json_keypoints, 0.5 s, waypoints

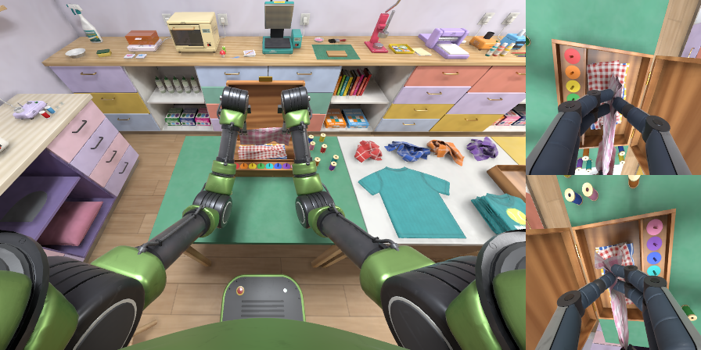R 724 -109 994, 17 0 -99, -98 6 -17, 0, tips 0 -5 145, 12 5 147, -12 4 146. L 725 82 994, 17 0 -99, 98 3 17, 0, tips 0 7 146, 12 -8 147, -12 -10 147. Base. Head 0 55. Camera 108 -7 1532, 57 0 -82, 0 -100 0
{"right": {"points": [703.5, -108.7, 1112.0, 733.7, -109.2, 995.5, 714.1, -107.9, 992.1], "thumb": [0.0, -5.3, 144.9], "index": [11.5, 5.3, 146.5], "middle": [-11.5, 4.0, 146.0]}, "left": {"points": [704.6, 82.0, 1112.7, 734.9, 82.6, 996.2, 715.2, 81.9, 992.7], "thumb": [0.0, 7.0, 145.9], "index": [11.5, -7.9, 147.2], "middle": [-11.5, -10.1, 146.8]}, "base": [0.0, 0.0, 0.000], "head": [-0.002, 0.961]}

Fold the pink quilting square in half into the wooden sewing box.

{"right": {"points": [703.5, -105.3, 1112.5, 733.9, -106.2, 996.0, 713.9, -104.9, 992.5], "thumb": [0.0, 26.6, 122.6], "index": [11.5, -20.7, 130.7], "middle": [-11.5, -21.2, 130.8]}, "left": {"points": [704.5, 85.6, 1112.4, 734.9, 85.8, 995.8, 715.2, 85.1, 992.4], "thumb": [0.0, -26.5, 122.3], "index": [11.5, 20.3, 131.6], "middle": [-11.5, 17.1, 132.3]}, "base": [0.0, 1.1, 0.000], "head": [-0.002, 0.960]}
